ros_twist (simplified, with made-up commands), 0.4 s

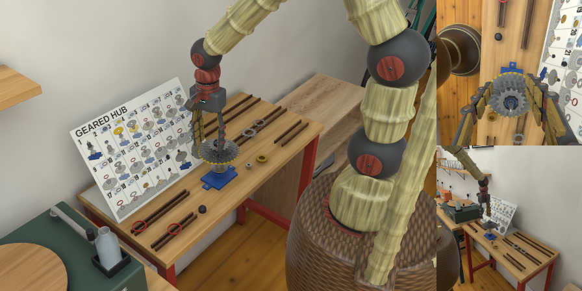R 485 -74 190, -1 -2 -100, 99 -12 0, 61. Base. Camera 55 821 919, 33 -73 -60, -91 -41 -1

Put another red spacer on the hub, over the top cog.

twist: {linear: {x: 0.017, y: 0.215, z: -0.104}, angular: {x: 0.01, y: 0.00, z: 0.02}}
gripper: {position: 0.050}
cmd_vel: {linear: {x: 0.000, y: 0.000}, angular: {z: 0.000}}
